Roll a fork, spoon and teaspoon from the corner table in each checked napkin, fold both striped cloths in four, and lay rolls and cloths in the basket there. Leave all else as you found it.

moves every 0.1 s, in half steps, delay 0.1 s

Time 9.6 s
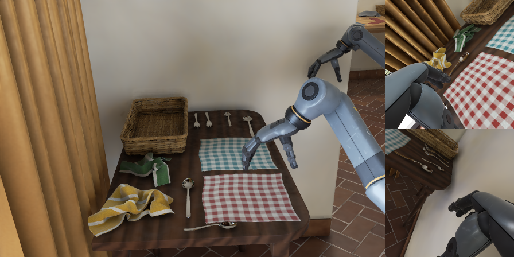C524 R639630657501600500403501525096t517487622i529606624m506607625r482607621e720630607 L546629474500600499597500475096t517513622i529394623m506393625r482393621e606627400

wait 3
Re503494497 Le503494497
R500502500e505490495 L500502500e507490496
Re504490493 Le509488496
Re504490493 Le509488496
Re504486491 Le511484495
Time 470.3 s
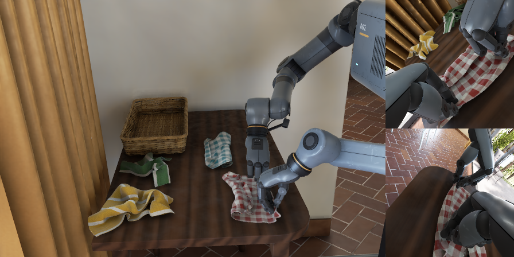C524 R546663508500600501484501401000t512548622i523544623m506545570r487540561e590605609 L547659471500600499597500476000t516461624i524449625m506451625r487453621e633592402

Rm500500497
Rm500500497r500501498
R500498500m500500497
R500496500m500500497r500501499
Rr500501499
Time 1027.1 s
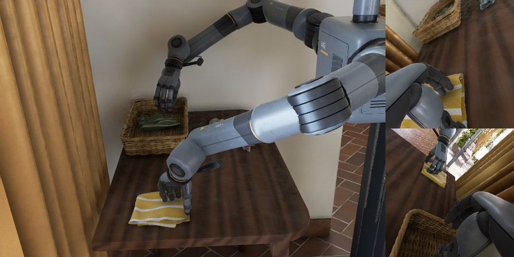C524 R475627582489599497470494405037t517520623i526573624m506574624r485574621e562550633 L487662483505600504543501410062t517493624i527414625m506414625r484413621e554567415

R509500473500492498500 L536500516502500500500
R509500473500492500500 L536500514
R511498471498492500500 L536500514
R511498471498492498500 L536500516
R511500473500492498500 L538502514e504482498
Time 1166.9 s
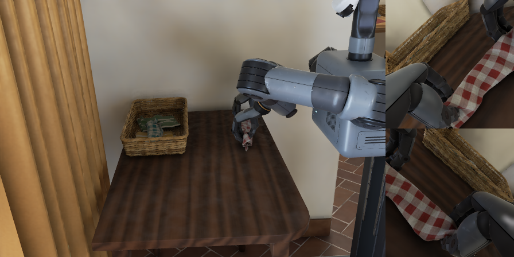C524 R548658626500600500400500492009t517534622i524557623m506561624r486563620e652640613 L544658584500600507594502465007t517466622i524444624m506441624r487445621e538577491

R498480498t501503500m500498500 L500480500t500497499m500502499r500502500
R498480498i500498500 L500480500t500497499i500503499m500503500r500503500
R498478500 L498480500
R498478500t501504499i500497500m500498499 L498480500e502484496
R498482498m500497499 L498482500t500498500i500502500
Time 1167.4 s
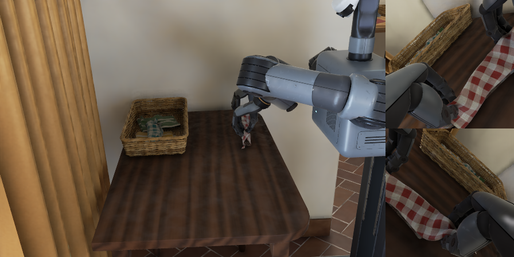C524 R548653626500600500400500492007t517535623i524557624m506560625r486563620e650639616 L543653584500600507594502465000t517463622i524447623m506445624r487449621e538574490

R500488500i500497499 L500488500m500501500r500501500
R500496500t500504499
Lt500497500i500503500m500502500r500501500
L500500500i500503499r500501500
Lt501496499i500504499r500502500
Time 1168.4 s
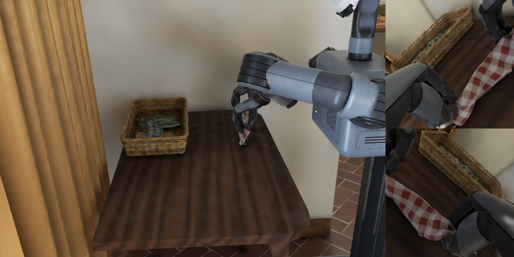C524 R547650626500600500400500492006t517535622i524556624m506559624r486563620e649638617 L543650584500600507594502465000t517462623i524448624m506448624r487452621e538572490

hold
R498494500 L498496500
R490478501 L490478501
R482462500 L484462500
R476456501 L478458501
R474458501500498500500 L476460501
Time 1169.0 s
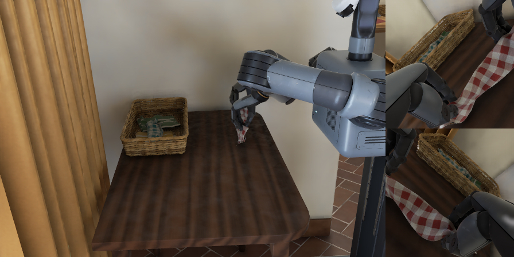C524 R545646626500600500400500492006t516535622i524556624m506559624r486563620e646637621 L541646584500600507594502465000t517462623i524448624m506448624r487452621e538571488

R472464501 L474464501
R468468502 L472466501e501482488
R466470502500498500500 L470470501e501486490
R464472502 L468472502e501488488
R460474503500498502500 L464474502e501490490
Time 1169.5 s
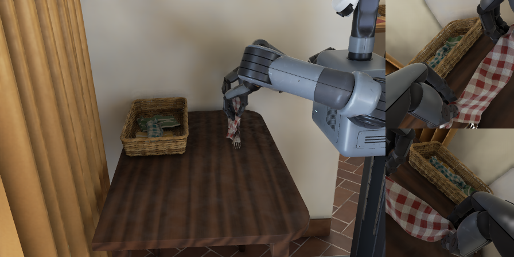C524 R537636627500600500400500490006t516535622i524556624m506559624r486563620e635633631 L534636584500600507594502465000t517462623i524448624m506448624r487452621e538567485

R458476501500498502500 L462476502e499494488
R456478501t501504499 L458478501e499496490
R456480503500498500500 L456480501e499496492
R456482503 L458482503e499498494
R454486503500498500500 L458486503e500500496
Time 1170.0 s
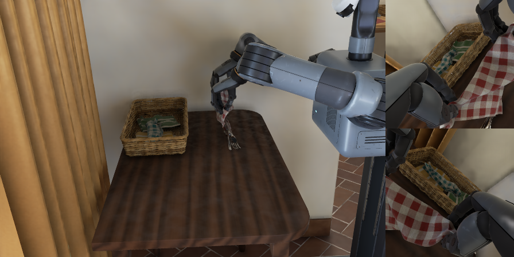C524 R525630628500600500401500488005t517536622i524556624m506559624r486563620e622628638 L523630585500600506594502465000t517462623i524448624m506448624r487452621e538565483

R454488503i500497499 L458488503e500502496
R456490501500498502500 L456490501502500502500e498504498
R456492501500496502500 L456492501e498504500
R454494503 L456494501
R452494504 L456494503
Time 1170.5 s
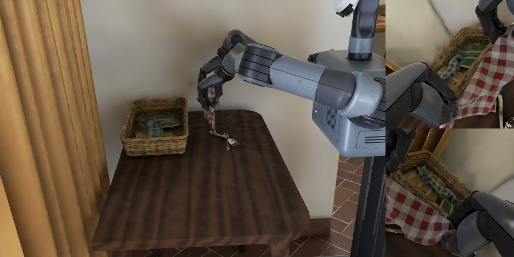C524 R513627628500600500401500486005t517536622i524556624m506559624r486563620e611623642 L511627585500600507594503465000t517462623i524448624m506448624r487452621e538566482

R452494504500498502500 L456494503
R454494503 L456494503
R454494501500498500500 L456494503
R454496501500496500500 L456496501
R452498504 L456498501
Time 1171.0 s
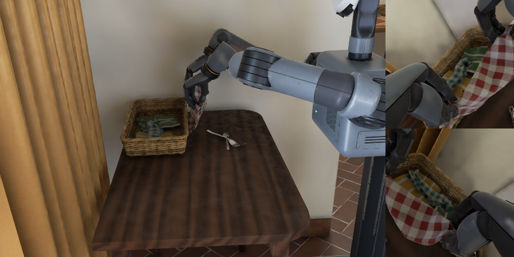C524 R499626629500600500401500484005t517536622i524556624m506559624r486563620e599618644 L498626586500600507594503465000t517462623i524448624m506448624r487452621e538568484

R452500504 L452500502e502506516
R450500502500498502500 L450502502
R446504502 L450506504
R446508502 L450510502
R452512502500498500500 L456512501
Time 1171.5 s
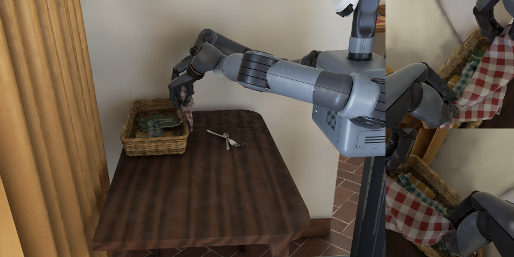C524 R486626630500600500402500482005t517536622i524556624m506559624r486563620e587615643 L485627587500600507594502465000t517462623i524448624m506448624r487452621e538571488

R462514500 L466514500
R476518501500498502500 L480518500
R486524500 L490524499
R492534499 L494534499
R494544501 L494544501e501518506
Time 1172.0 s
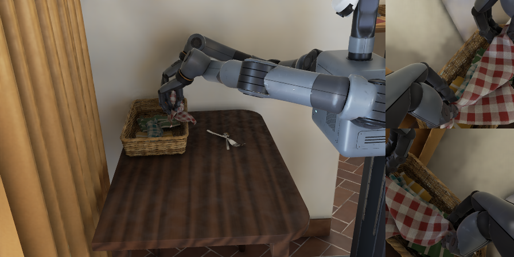C524 R476632631500600500402500480005t517536622i524556624m506559624r486563620e580616640 L477633587500600507594502465000t517462623i524448624m506448624r487452621e538578492

R496552500 L496550500e499520510
R498550500 L498548500e499522508
R500530500 L500528500
R500510500 L500508498
hold
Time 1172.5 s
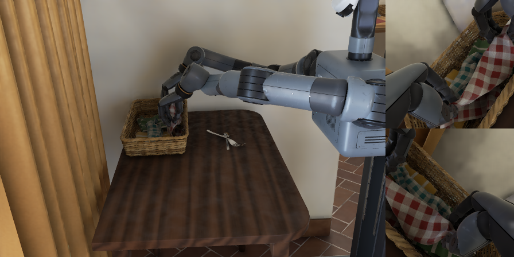C524 R475643631500600500402500480005t517536622i524556624m506559624r486563620e581620639 L476643587500600507594502465000t517462623i524448624m506448624r487452621e538582493

hold
L502500500
hold
hold
R502494498 L500496500
R500488498e498494498 L500488500e500490502
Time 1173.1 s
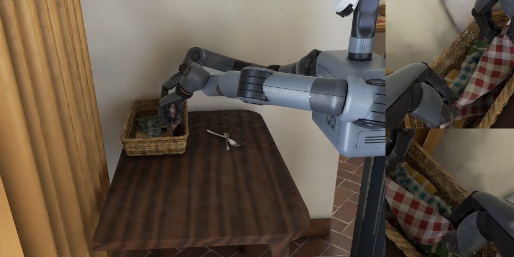C524 R475643631500600500402500480005t517536622i524556624m506559624r486563620e582620639 L476643587500600507594502465000t517462623i524448624m506448624r487452621e538582493

R500478500e498482496 L500478500e500478502
R500466500e500468498 L500468500e500466500
R502458500e500458500 L502460500e500460500
R502450500e498454500 L502450500e500454500
R500442500e496450502 L500442498e500450498
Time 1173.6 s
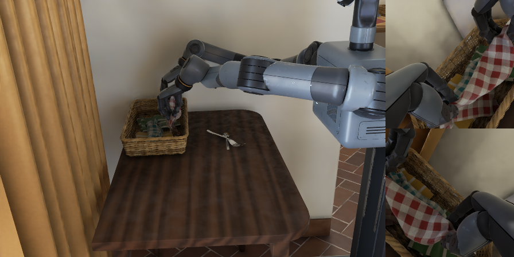C524 R475635631500600500402500480005t517536622i524556624m506559624r486563620e581614638 L476635587500600507594502465000t517462623i524448624m506448624r487452621e538575493

R500452498e498456500 L500452498e500456500
R502458498e500458500 L500458500e500458500
R500458500e500458500 L500458500e500458500
R500456500e498458500 L500456500e500458500
R500456500e498458500 L502456500e500458500
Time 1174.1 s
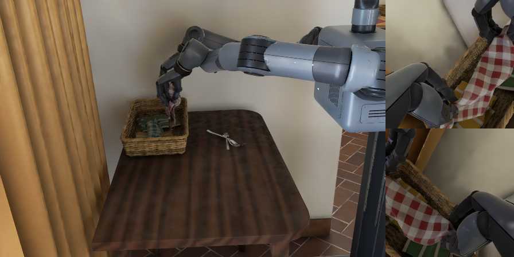C524 R475622631500600500402500480005t517536622i524556624m506559624r486563620e581601639 L476622587500600507594502465000t517462623i524448624m506448624r487452621e538562493

R500460500e500460500 L500460498e500460500
R500460500e500460500 L500460498e500460500
R502462498e500462500 L500462500e500462500
R502460500e500460500 L500460500e500462500
R500458500e500458500 L502460500e500460500
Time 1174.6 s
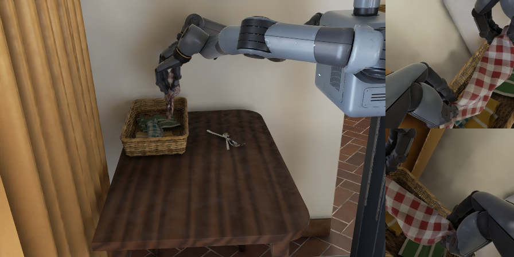C524 R475611631500600500402500480005t517536622i524556624m506559624r486563620e581590639 L476610587500600507594502465000t517462623i524448624m506448624r487452621e538551493

R500458500e498458500 L502460498e500458500
R500460498e500462500 L500462498e500460500
R500464500e500464500 L500464500e500464500
R500464500e500462500 L500464500e500464502
R502462500e500462500 L500462500e500462500
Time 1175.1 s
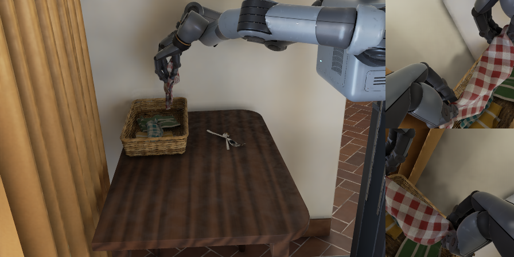C524 R475599631500600500402500480005t517536622i524556624m506559624r486563620e581577639 L476599587500600507594502465000t517462623i524448624m506448624r487452621e538538493

R502460498e500462500 L500460500e500462500
R500464498e500462498 L502464500e500464500
R500472500e502466498 L502472500e500466502
R500484500e502478500 L500484500e500478502
Re500492500
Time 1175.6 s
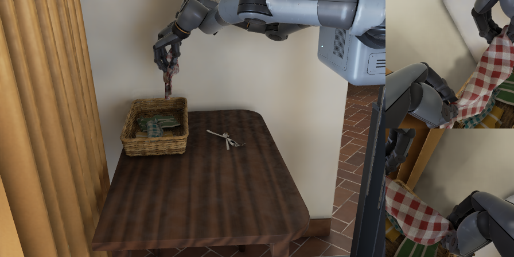C524 R475591631500600500402500480005t517536622i524556624m506559624r486563620e581569638 L476591587500600507594502465000t517462623i524448624m506448624r487452621e538530493

hold
R500498500
hold
hold
hold
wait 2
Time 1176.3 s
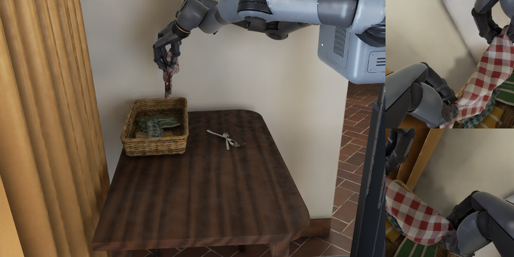C524 R475591631500600500402500480005t517536622i524556624m506559624r486563620e581568638 L476591587500600507594502465000t517462623i524448624m506448624r487452621e538529493

hold
R523510473500496500500 L525510471
R546522444500494500500 L550522444
R556524431502494500500 L558528431
R556522431502494500500 L558528431500502498500
R553528434500492498500 L557528433
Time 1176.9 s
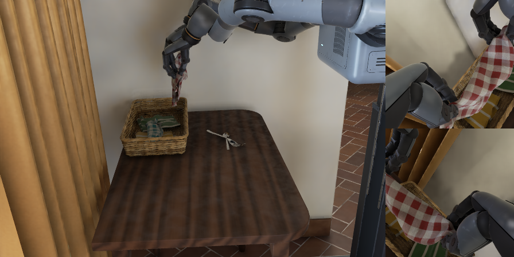C524 R484595619500600501403500477005t517536622i524556624m506559624r486563620e589571640 L486595576499600508594503465000t517462623i524448624m506448624r487452621e535527480

R549530436498492498500 L555530437e496490432
R547530438498492500500e533532488 L553532438
R549530436500492500500e529554473 L553530434
R547528432500492498500e524562463 L553530432
R546528430500492498500e524558461 L550530430
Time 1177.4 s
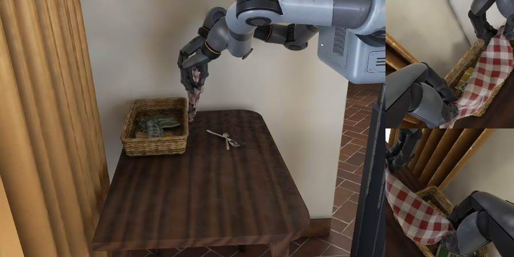C524 R499604600500600500405500469005t517536622i524556624m506559624r486563620e600583635 L502604557499600508593503464000t517462623i524448624m506448624r487452621e534526458

R544530430500492500500e526552461 L548530430
R544532428500492500500e524548461 L548532430
R544532428500490498500e524544461 L548532430498500498500
R542530429500490498500e524538461 L548532430
R542532429500490500500e526532463 L546532430
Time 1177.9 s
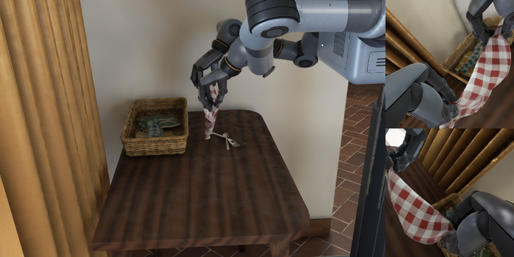C524 R510612582500600500408500462005t517536622i524556624m506559624r486563620e606594626 L514611540499600507593503464000t517462623i524448624m506448624r487452621e536529444

R542534431500490500500e531536454 L545534432
R541532435500492498500e535542440 L545534436
R543534437500492498500e542540429 L545534438
R545536438500492500500e552536424 L547536438
R549538438500494500500e556522441 L551538438
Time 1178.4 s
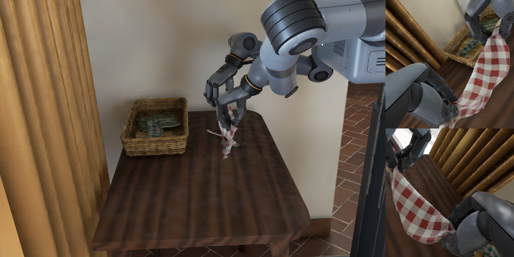C524 R523623562500600501411501454005t517536622i524556624m506559624r486563620e619606607 L527622520499600507593503464000t517462623i524448624m506448624r487452621e545535425

R551538438500496500500e556506461 L555538439
R551540440500494500500e561504453 L556540441
R548540446e557500455 L550542446
R541540453498496500500e552498458 L543542451
R524538463498496500500e539498457 L528538461
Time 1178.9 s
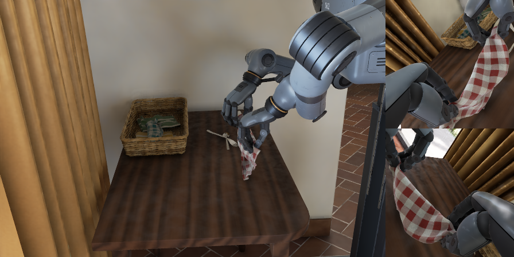C524 R535632548500600501413501451005t517536622i524556624m506559624r486563620e631607597 L540632506499600507593503464000t517462623i524448624m506448624r487452621e553541415

R509538473500496498500e519500470 L513538470
R492536483e498504486 L494536483500502498500
R479536492 L479536490
R470534497 L469534495
R466530500 L466532498
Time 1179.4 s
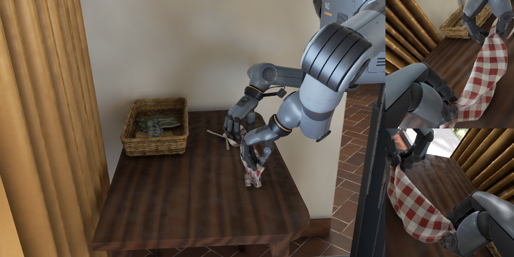C524 R535643542501600501414501448005t517536622i524556624m506559624r486563620e634607590 L540642500500600507593503464000t517462623i524448624m506448624r487452621e558545411

R468528500 L466528498
R470526497 L468526498
R472522499e469506514 L472524499
R472520501e470504518 L472520499
R472520501e473506507 L472518501
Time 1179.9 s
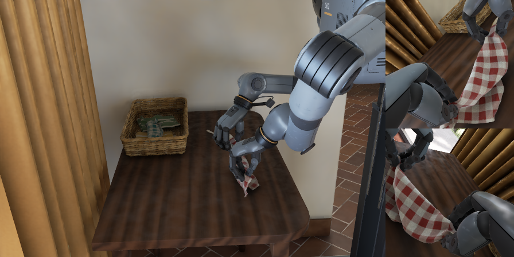C524 R526650542501600501414501448005t517536622i524556624m506559624r486563620e626610590 L531649499500600507593502464000t517462623i524448624m506448624r487452621e556549414

R474518499 L474518501
R476516499500500502500 L476518499
R478516499 L478518499
R482518500 L482518500e491506511
R486518502 L486518500
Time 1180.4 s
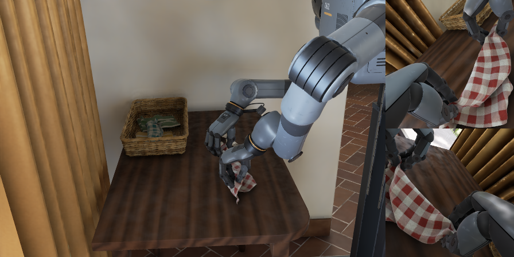C524 R519655542500600501414501448005t517536622i524556624m506559624r486563620e620611590 L524655499500600507593502464000t517462623i524448624m506448624r487452621e554551416

R488518501 L486518500
R488518499 L488518499
R490518499 L490518499
R492516499 L492518499
R496510500
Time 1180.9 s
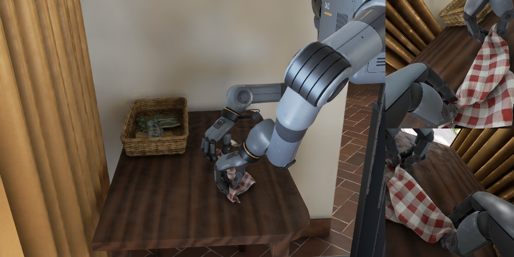C524 R516661542500600501414500448005t517536622i524556624m506559624r486563620e616612589 L521660499500600507593503464000t517462623i524448624m506448624r487452621e553555419

hold
hold
hold
L500500500
R500502500t500497501i500504501m500504501r500505501
Rt500486501i501516501m500514501r499511501
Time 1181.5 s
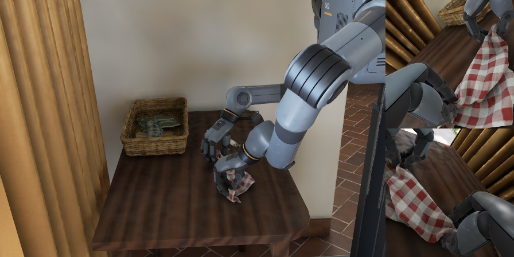C524 R516661542500600500414500448005t517536622i524556624m506559624r486563621e616612589 L521661499500600507593503464000t517462623i524448624m506448624r487452621e553555419

Rt500478501i502521501m500516500r499513500
Rt500481500i502519500m500517500r499511500
Rr499509500
hold
Rt500498500
